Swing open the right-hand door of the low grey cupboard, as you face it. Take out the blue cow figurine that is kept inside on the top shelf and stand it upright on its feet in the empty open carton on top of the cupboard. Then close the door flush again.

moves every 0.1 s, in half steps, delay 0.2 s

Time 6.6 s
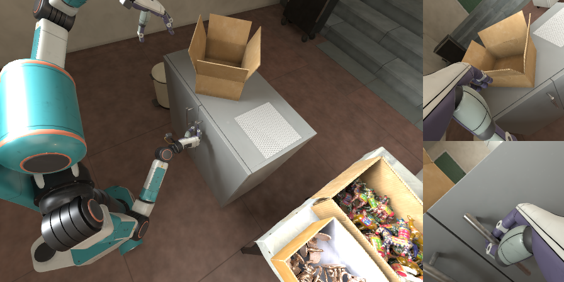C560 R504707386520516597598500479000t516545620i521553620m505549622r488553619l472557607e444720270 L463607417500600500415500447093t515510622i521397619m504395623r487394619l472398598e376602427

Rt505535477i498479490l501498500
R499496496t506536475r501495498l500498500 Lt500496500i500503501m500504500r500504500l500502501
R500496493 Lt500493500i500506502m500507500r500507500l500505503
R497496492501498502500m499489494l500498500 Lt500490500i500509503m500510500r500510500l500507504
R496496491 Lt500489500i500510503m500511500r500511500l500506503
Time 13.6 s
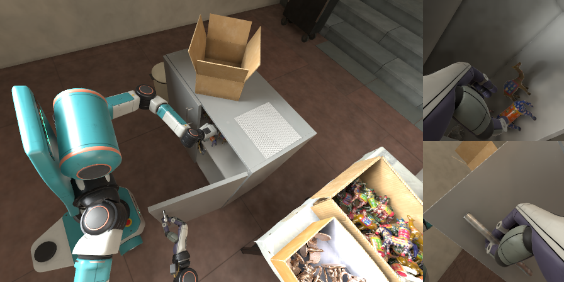C560 R477707275420515558558500581000t516545620i521553620m506548622r488552619l473563607e442669183 L527736391513595529424528441047t515483622i521421623m504421623r488420620l472418606e437690415

L501512512
hold
hold
L499498498
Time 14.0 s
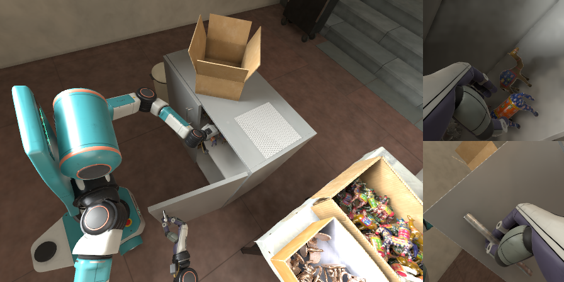C560 R477707275420515558558500581000t516545620i521553620m506548622r488552619l473563607e442669183 L528744397509594532425527440048t515484622i521421623m504421623r488420620l472418606e437693414

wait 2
L500502500
L501506502498500501500
L504516502498500504500
L504524502496498505500
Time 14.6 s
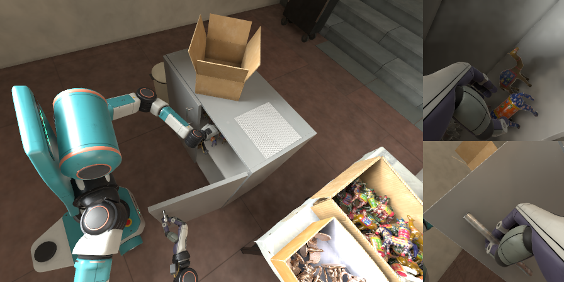C560 R477707275420515558558500581000t516545620i521553620m506548622r488552619l473563607e443669183 L528744397509594532425528440048t515484622i521421623m504421623r488420620l472418606e437693414

L504528502496498505500
L505528504496500505500
L504524505
L504518505497500502500
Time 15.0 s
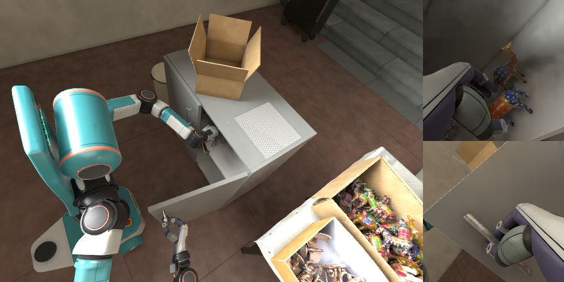C560 R477707275420515558558500581000t516545620i521553620m506548622r488552619l473563607e443669183 L528749397506595530425523438048t515484622i521421623m504421623r488420620l472418606e438695412

L501510502
L500504500
L500500500
hold
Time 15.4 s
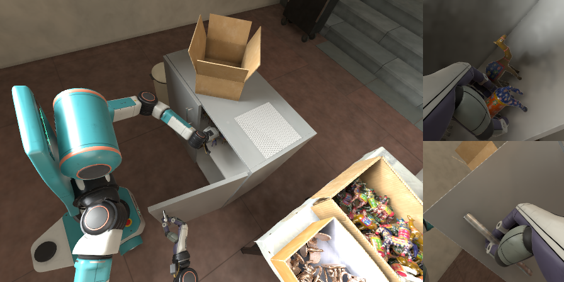C560 R477707275420515558558500581000t516545620i521553620m506548622r488552619l473563607e442669183 L529753398503596528424520438048t515484622i521421623m504421623r488420620l472418606e438696411

Rr500497499
Lt500497500i500502500m500505500r500504500l501503501
Rm499490495 Lt500496500i500504500m500506500r500505500l501505501
Lm500506500r500505500
Lt500497500i500505500m500506500r500506500l500505501
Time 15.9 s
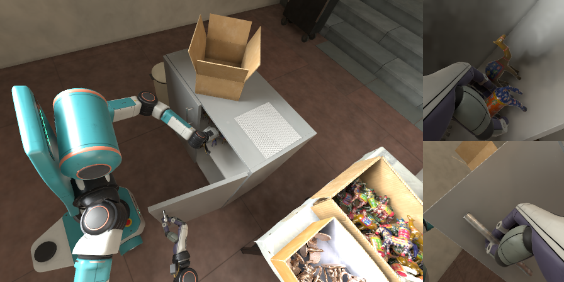C560 R477707275420515558558500581000t516545620i521553620m506548622r488552619l473563607e443669183 L529753398504596528424520438045t515483622i521422623m504423623r488422620l472420607e438696411

Lt500497500i500506500m500506500r500506500l500505501
Lt500497500i500507500m500506500r500506500l500505500
Lt500496500i500507500m500506500r500506500l500504500
Lt500496500i500507499m500507499r500506500l500503500
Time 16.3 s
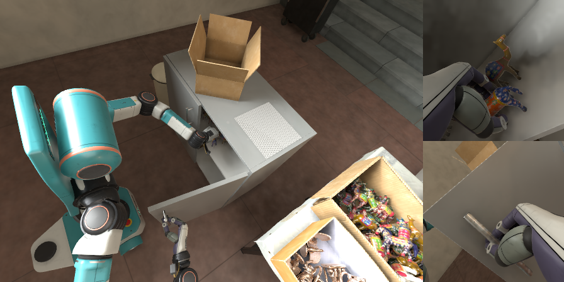C560 R477707275420515558558500581000t516545620i521553620m506547622r488552619l473563607e443669183 L529753398504596528424521438034t515479622i521428623m504431623r488429620l473426608e438696411

Lt500496500i500507499m500507499r500506500l500506500
Lt500496500i500506499m500504499r500506500l500506500
Lt499500500i500502500m500500499r500506500
Rm499490494 Li500501500m500499500r500501500l500505500
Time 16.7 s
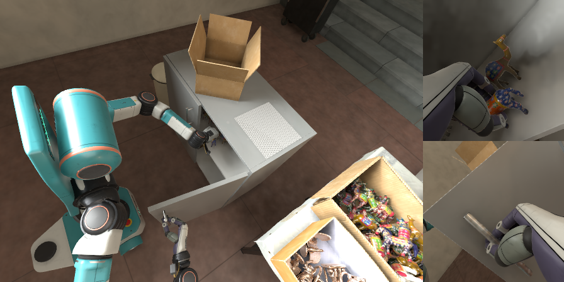C560 R477707275420515558558500581000t516545620i521553620m506547622r488552619l473563607e443669183 L529753398504596528424521438024t515476622i521437622m504437623r488436620l473432608e438696411

Li500502500l500504500
Lt500499500l500504500
Ll500505500
Lt501491498i501500500m500502499r500502499l500501500
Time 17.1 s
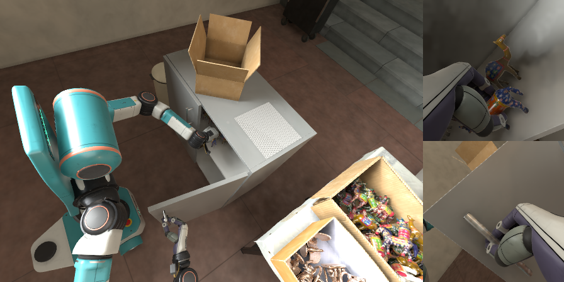C560 R477707275420515558558500581000t516545620i521553620m505547622r488552619l473563607e443669183 L529753398504596528424521438024t515477622i521439622m504436623r488438620l472438608e438696411

Lt502482495i500505499m500504498r500503499
Lt503474491i499510497m500507497r500504499l500499500
Lt502475491i499512497
Lt502475491i499514496m500507498r501504499l500501500
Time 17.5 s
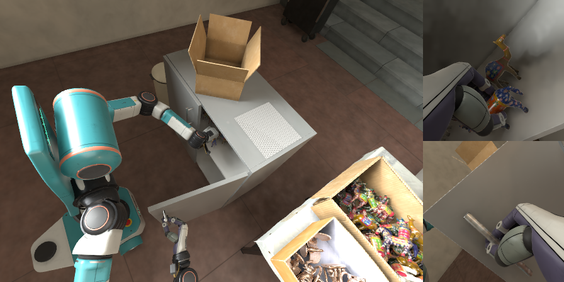C560 R477707275420515558558500581000t516545620i521553620m505547622r488552619l473563607e443669183 L529753398503596527424520438021t516474622i521438623m504438622r487438620l472440608e438696411

Lt501476491r501504499
Ll500501500
Li500512496
L500496497t502474490i500511497
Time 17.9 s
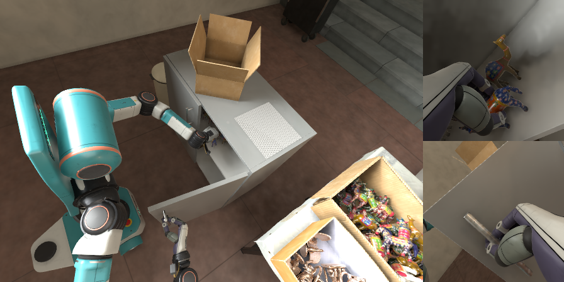C560 R477707275420515558558500581000t516545620i521553620m505547622r488552619l473563607e443669183 L529753398504596528424521438019t516473622i520440622m504439622r488439619l472440608e438696411

L502490496
L509482486
L519478466
L532480446
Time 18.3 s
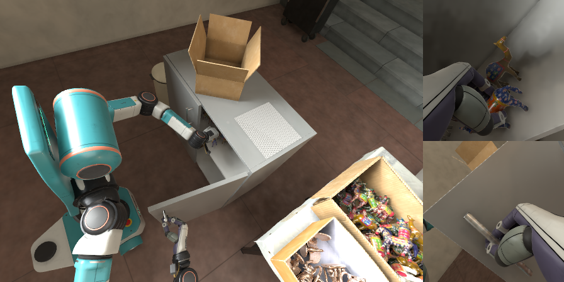C560 R477707275420515558558500581000t516545620i521553620m505547622r488552619l473563607e443669183 L530752397503596528424521438018t516473622i521440622m504439622r488440619l472441608e438696411

L541488432
L546494424
L546496421500498500500
L544500425
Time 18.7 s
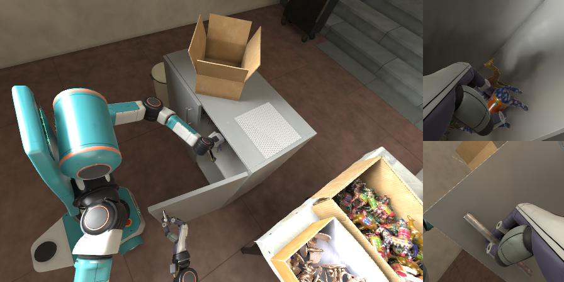C560 R477707275420515558558500581000t516545620i521553620m505547622r488552619l473563607e442669183 L537749384503596527424520438018t516473622i521440622m504439622r488440620l472441608e446696403

L542506429
L535510444
L523514461
L512514479
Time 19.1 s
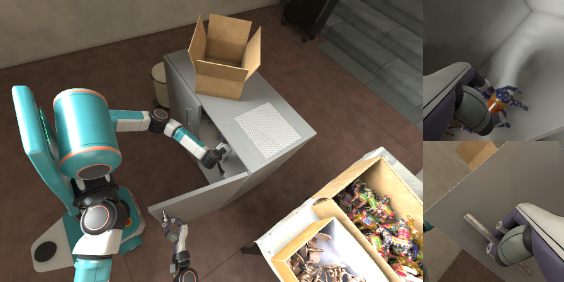C560 R477707275420515558558500581000t516545620i521553620m505547622r488552619l473563607e442669183 L547750368503596527425520437018t516473622i521440622m504439622r488440620l472441608e457697386

L504510492
L500506497
L500502500
hold
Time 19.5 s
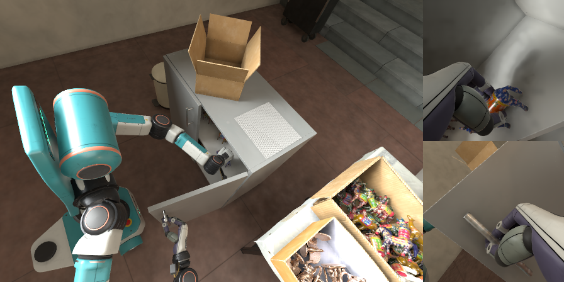C560 R477707275420515558558500581000t516545620i521553620m505547622r488552619l473563607e442669183 L550753364503596527425520437018t516473622i521440622m504439622r488440620l472441608e459698379

hold
Lt501480494i500508498m501504499r500503499
Lt500493498i500503499m500501499r500501500
Lt500501500i500499500m500499500r500499500
Ll500499500
Lt500501500i500499500m500499500r500499500l500498500
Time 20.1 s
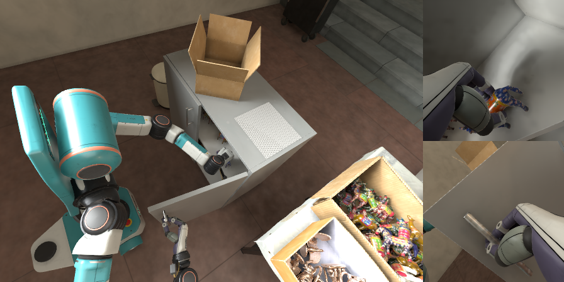C560 R477707275420515558558500581000t516545620i521553620m505547622r488552619l473563607e442669183 L550753364503596527425520437020t516474622i521439622m504439622r488439620l472441608e459699379

Lm500499500r500498500
Lt500502500i500497501m500497500r500497500l500496500
Lt499505499i500492500m500493500r500491500l501493500
Lt499508499i500488500m500489500r500488500l500487500
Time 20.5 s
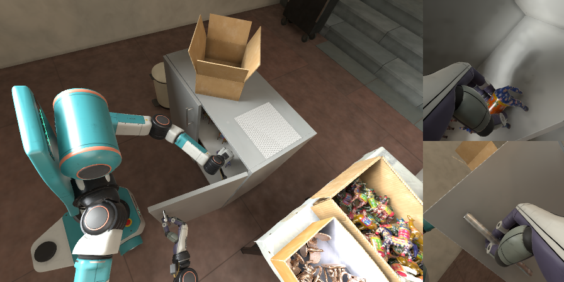C560 R477707275420515558558500581000t516545620i521553620m505547622r488552619l473563607e442669183 L550753364503596527425520437023t517476622i521438622m504437622r488438620l472439608e459699379

L500500500t499509500i500487500m500487501r500487500l500485499
Lt499508500i500488499m500488500r500488500l500484498
Lt499504500
Rt507535477
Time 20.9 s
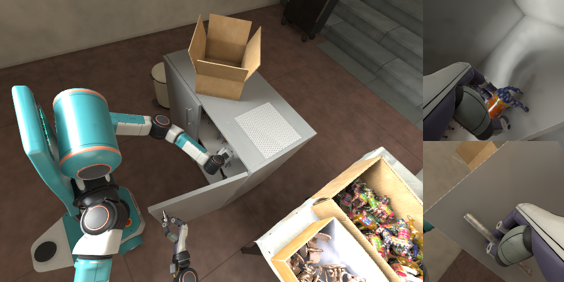C560 R477707275420515558558500581000t516545620i521553620m505547622r488552619l473563607e442669183 L550753364503596527425520437044t516484622i521425624m504425623r488425620l472425608e459699379

Rm500490494
hold
hold
Rm501489494 L500498500498500501500
L498498501491498502500
